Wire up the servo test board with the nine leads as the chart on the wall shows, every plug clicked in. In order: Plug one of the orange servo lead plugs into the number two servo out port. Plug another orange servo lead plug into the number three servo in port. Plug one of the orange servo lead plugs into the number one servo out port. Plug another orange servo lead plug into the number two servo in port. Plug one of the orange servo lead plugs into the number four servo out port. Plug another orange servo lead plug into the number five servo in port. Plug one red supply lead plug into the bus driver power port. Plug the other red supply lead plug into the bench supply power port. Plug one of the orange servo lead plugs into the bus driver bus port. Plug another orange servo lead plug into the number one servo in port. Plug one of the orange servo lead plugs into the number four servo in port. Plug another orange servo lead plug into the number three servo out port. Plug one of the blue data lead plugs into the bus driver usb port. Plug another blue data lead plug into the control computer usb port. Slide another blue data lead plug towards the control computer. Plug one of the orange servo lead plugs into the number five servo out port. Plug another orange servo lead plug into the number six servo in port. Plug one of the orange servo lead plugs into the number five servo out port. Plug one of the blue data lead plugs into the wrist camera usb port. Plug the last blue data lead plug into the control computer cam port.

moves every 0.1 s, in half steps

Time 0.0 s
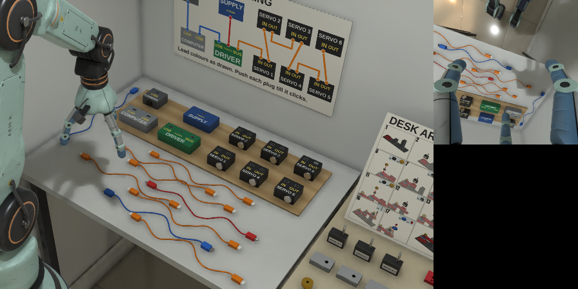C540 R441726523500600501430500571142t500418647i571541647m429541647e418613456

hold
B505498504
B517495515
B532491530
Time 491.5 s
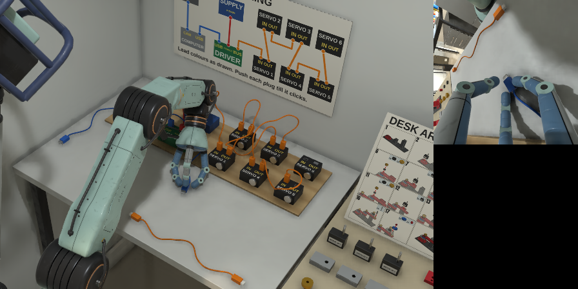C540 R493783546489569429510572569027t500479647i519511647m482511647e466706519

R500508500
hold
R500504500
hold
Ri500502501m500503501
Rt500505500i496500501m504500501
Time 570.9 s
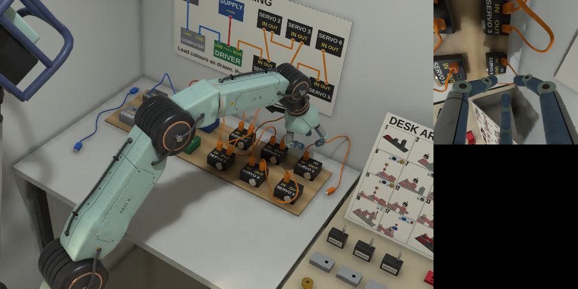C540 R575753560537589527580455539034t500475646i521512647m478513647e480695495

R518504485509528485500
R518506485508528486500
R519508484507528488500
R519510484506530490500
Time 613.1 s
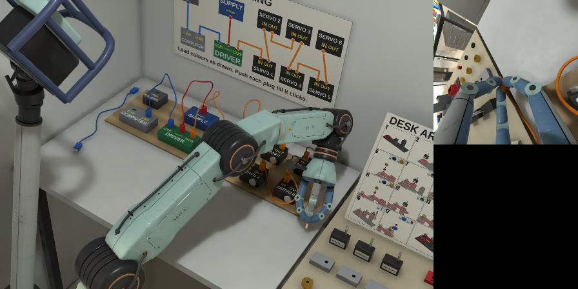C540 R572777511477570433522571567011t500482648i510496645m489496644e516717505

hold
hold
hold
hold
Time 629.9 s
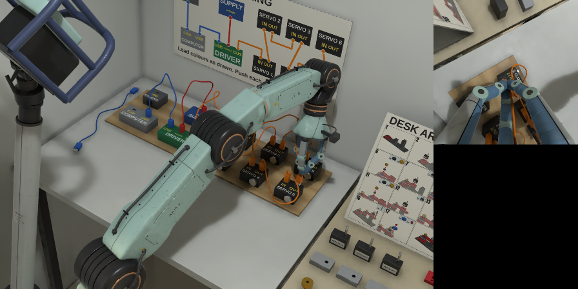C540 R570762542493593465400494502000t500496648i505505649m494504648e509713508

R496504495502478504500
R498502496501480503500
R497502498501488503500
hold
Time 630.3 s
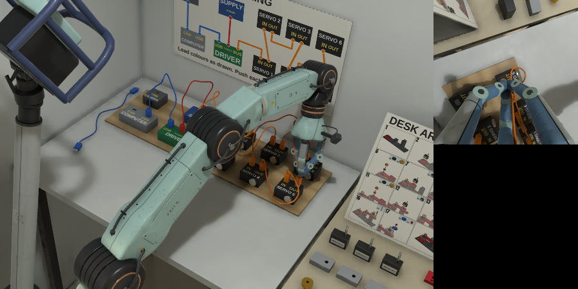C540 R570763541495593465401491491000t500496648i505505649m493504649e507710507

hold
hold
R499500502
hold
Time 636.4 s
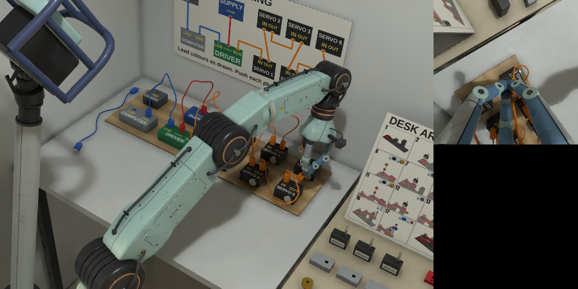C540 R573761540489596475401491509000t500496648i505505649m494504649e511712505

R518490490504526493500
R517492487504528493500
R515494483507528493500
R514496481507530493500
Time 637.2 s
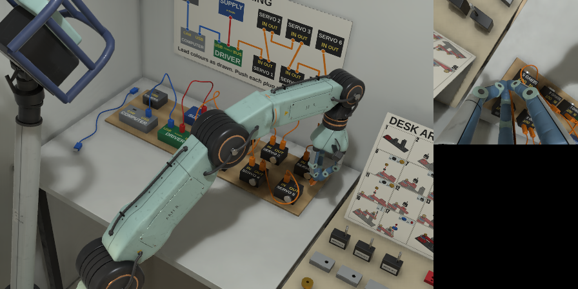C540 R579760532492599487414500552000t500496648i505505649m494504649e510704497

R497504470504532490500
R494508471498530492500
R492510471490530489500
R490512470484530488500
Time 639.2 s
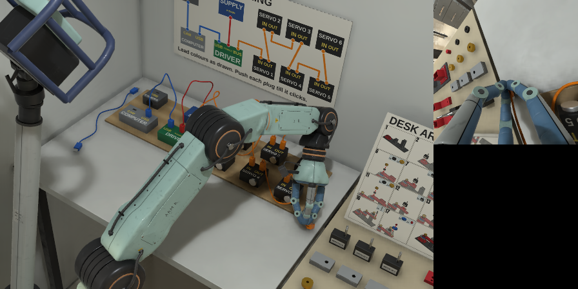C540 R569779511491579439507562578000t500496648i505505649m494504649e507705501

R501524503493512496500
R501524505495508497500t500515492i481487486m519489487
R501514503497504498500
R499506502
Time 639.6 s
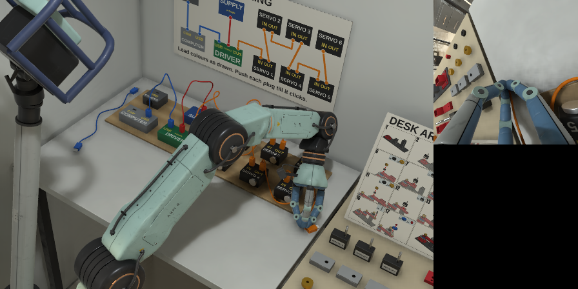C540 R569782512489576437513564575000t500495648i505504649m494503648e509708503

Rt500517490i478486484m521488486
hold
hold
hold
R500496500499500502500
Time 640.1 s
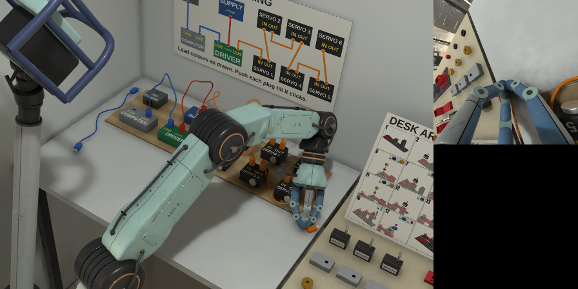C540 R569782512489577437513564575000t500495648i505504649m494503648e509709503

R501486503496500502500
R499476502492500502500
R498472496492500502500t500515491i481487486m519489487
R496472491492500502500t500511494i486490490m514492491
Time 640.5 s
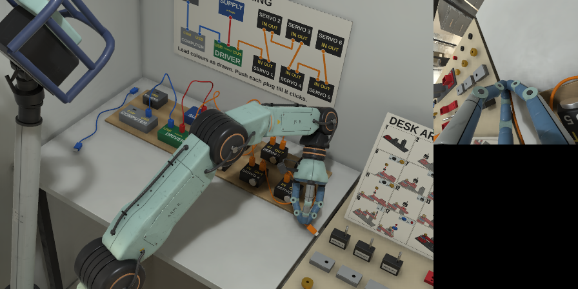C540 R569777512488573433512568572000t500496648i505505649m493504649e509709504

R496472488490500501500t500510495i487490492m513492493
R498478487490500501500t500511494i485489490m514491491
R499486486492500502500t500512494i484488489m516490490
R499494486492500502500t500514492i482487487m518489488
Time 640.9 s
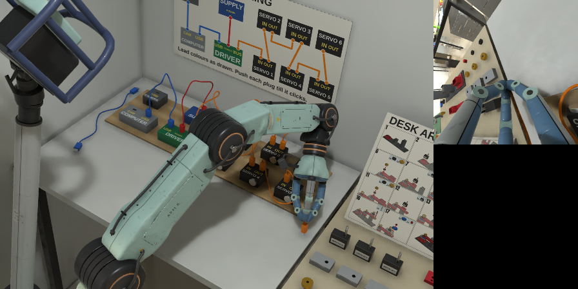C540 R568773509487569429511573568000t500495648i505505650m493504649e509709504

R497498489t500515492i480486486m519488487
R499500495497500501500t500516491i479485485m521488486
Rt500517490i478485484m522487485
hold
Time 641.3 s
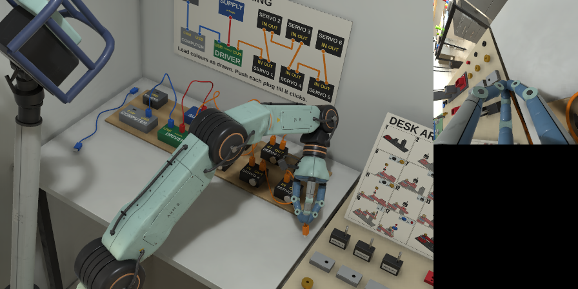C540 R568772507487567427511574566000t500495648i505505649m494504649e509709504

hold
hold
hold
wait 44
R493502496503500499500
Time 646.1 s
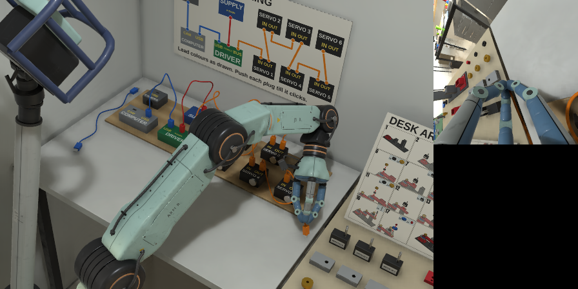C540 R568772507487567427511574566000t500496648i505505649m494504649e509709504

R487504494
R487508494503500499500
R492510498505500499500
R501510503505500499500
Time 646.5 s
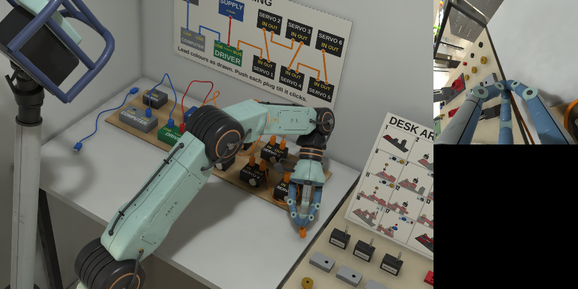C540 R566774506487569429512572568000t500496648i505505649m494504649e507706502

R508510510505500499500
R516512517504500500500t500515492i481487486m519489487
R516514519504500500500t500514493i482488488m517490489
R513518517507500500500t500510496i487490492m512493493
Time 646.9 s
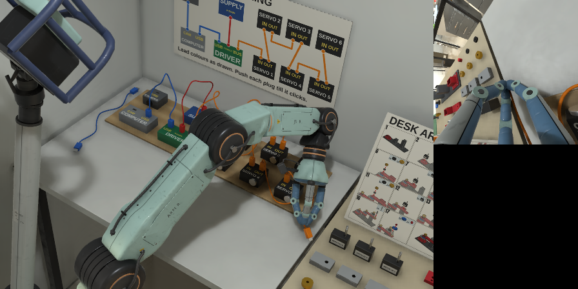C540 R569777510487572432512570571000t500495648i505505649m494504649e509708503

R509522515508500498500t500511494i485489490m514492491
R506522509508500498500t500513493i484488489m516490490
R501522505505500499500t500514492i482487487m518489488
R499518502505500499500t500515491i480486486m520488487
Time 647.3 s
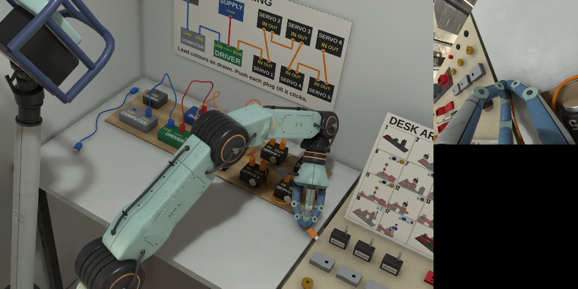C540 R570782512488575435513566574000t500496648i505505650m493504649e510710504

R499514502t500516490i479485484m521488485
R500506500503500499500t500517490i478485484m522487485
hold
R500500500
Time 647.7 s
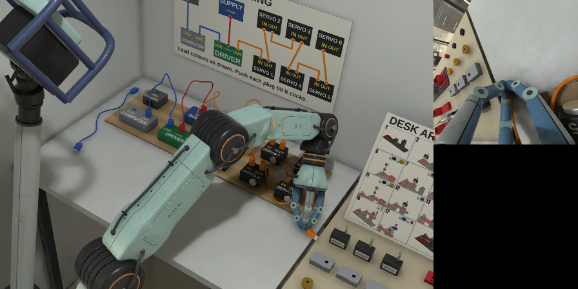C540 R570783512489576436513565575000t500496648i505505649m493504649e510710504

hold
hold
hold
hold
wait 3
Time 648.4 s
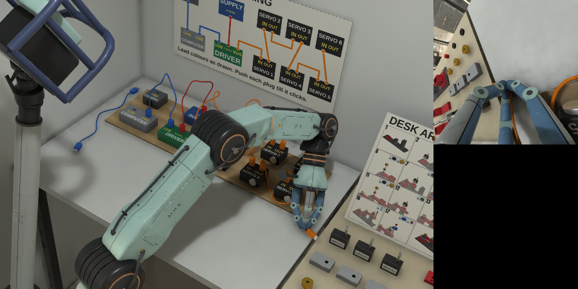C540 R570783512489576436513565575000t500496648i505505649m493504649e510710504

R498500499
R491500499
R485500498
R482500498
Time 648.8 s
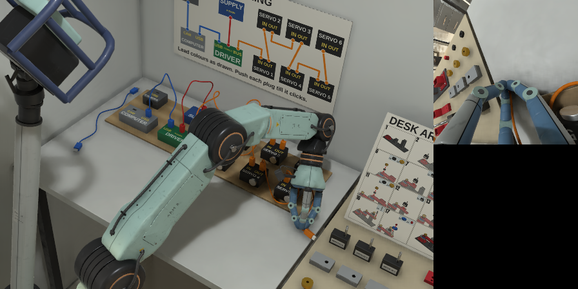C540 R567783512489576436513565575000t500496648i505505649m493504649e509708503

R480502497
R485502498
R491502499
hold
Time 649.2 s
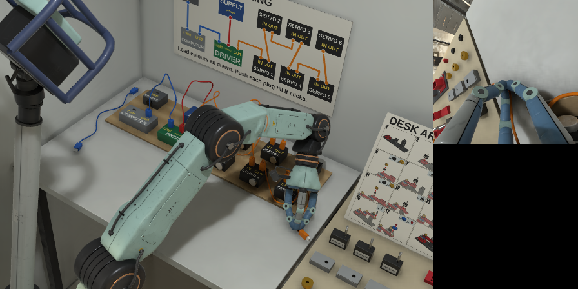C540 R565784511489576436513565575000t500496648i505505649m493504649e507706503

hold
hold
Rt500514492i481487486m519489487
Rt500502496i494494492m507496493
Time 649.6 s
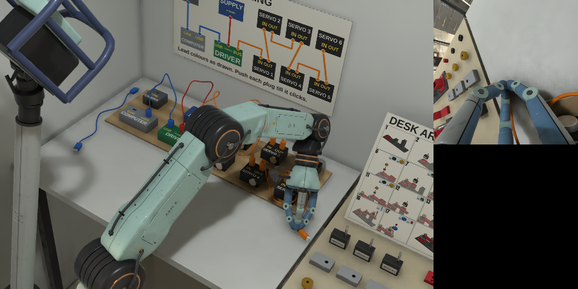C540 R565784511489576436513565575000t500495648i505505649m493504649e507706503

R500500500t500489498i508502496m494503497
Rt500487498i513505497m489506498
Rt500487501i513506499m488508500
Rt500492501
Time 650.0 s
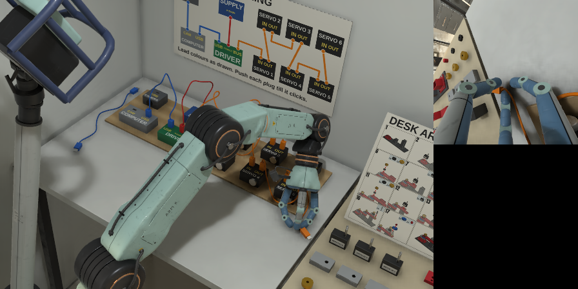C540 R565784511489576436513565575022t500482646i517509646m484509646e507706503

Ri503502501m497502501
hold
R500500500
hold
R500498500m499501500
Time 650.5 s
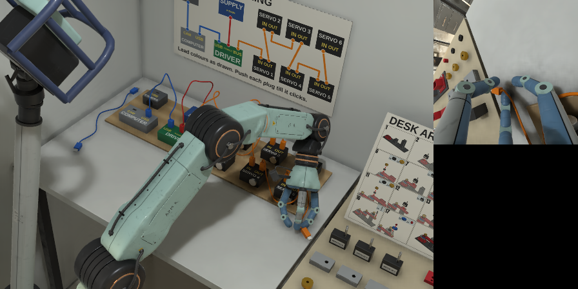C540 R565783511489576437513565575025t500480647i518510647m483510647e507706503

R500496500
R500496500
R500496500
R500492500
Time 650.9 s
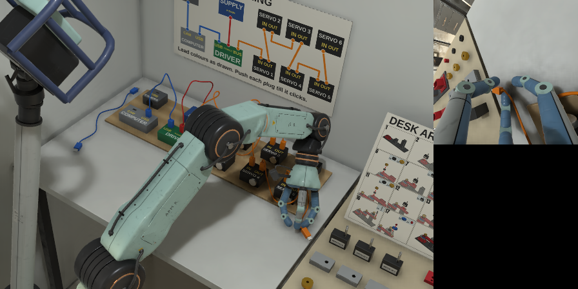C540 R565783511489576437513565575026t500480647i518510647m482511647e507706503

R500486500m501500500
R500480500
R500474500
R500478500
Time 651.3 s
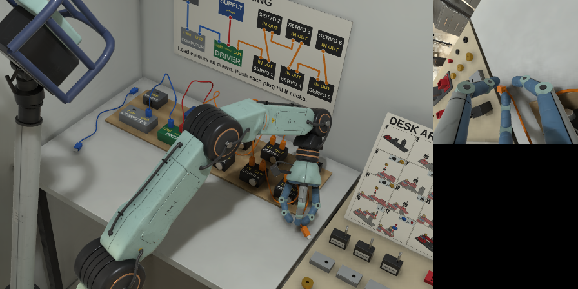C540 R565778511489576437513564575025t500480647i518510647m482511647e506704502

hold
hold
hold
R501500498497486501500
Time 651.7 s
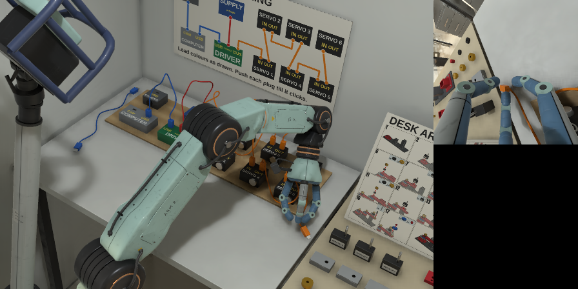C540 R565777511489576437513565575025t500480647i518510647m483511647e506704502

R504498498494474499500
R504498498492468498500
R504498498492468498500
R504500498492468498500
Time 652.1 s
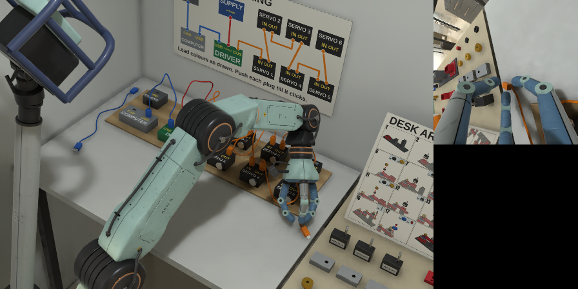C540 R566777511503573432498568573025t500480647i518510647m483511647e501701502

R504500498492468498500
R502498497494468499500
R503498495494468499500
R505500496491466499500
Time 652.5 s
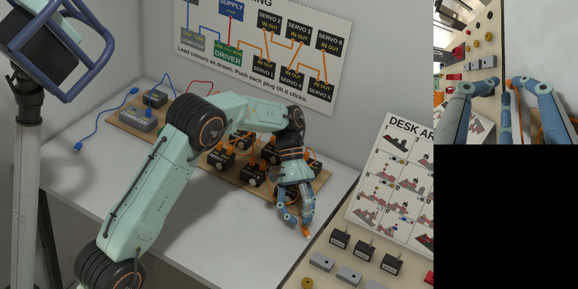C540 R567777510521569431481572567025t500480647i518510647m483511647e496696501

R505500496491468499500
R502500497492470498500
R502500497494470499500
R502510497497482498500
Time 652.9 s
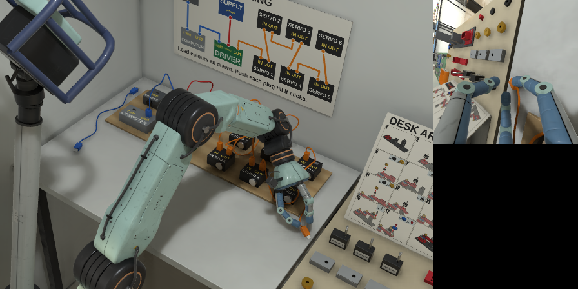C540 R569777509538565434467576556025t500480647i518510647m483511647e492693499

R501518498498494499500
R500524500
R500522500
R500514500
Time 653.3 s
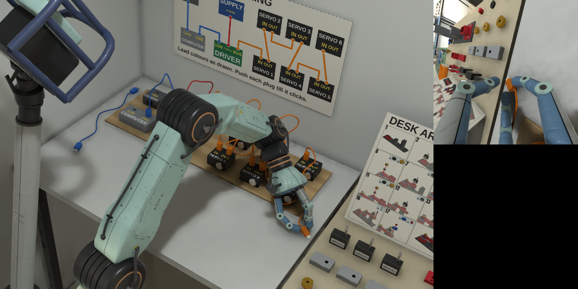C540 R569781509540564434466577554025t500480647i518510647m483511647e492694500

hold
hold
hold
hold
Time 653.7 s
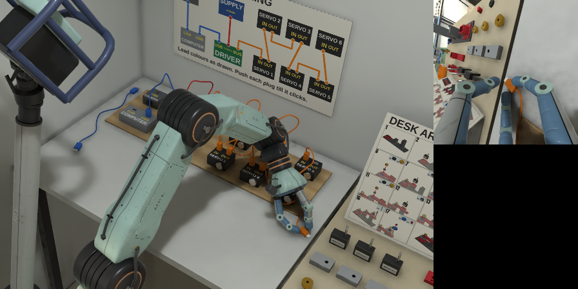C540 R569782509540564434466577554025t500480647i518510647m483511647e493694500

hold
R497506501500496500500
R495512504500494500500
R496510502
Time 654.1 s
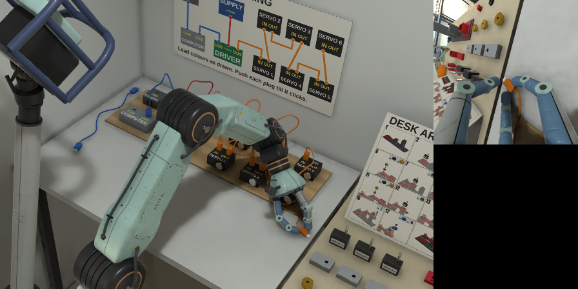C540 R568783509541564435465577553025t500480647i518510647m483511647e492694500

R499508502
hold
Rm499501500
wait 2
Rt500505500i495498500m503499501
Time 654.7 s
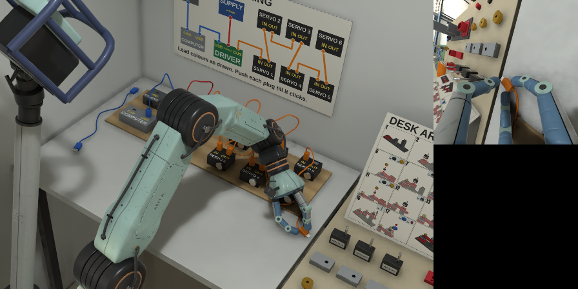C540 R568784509541564435465577553024t500480647i518509647m483509646e492694500

R500504500
R500506500t500505500i495498500m504499500
R501506498t500505500i495498500m505499500
R501506498t500505500i498500500m505499500
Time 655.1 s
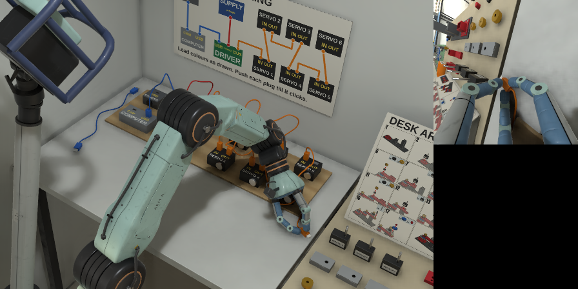C540 R568784509542564435465577553013t500486647i513506647m486505646e493694501

R501508498t500505500i500502500m500502500
R501510498t500505500
R501512498t500505500
R501512498t500505497i492499497m508500497
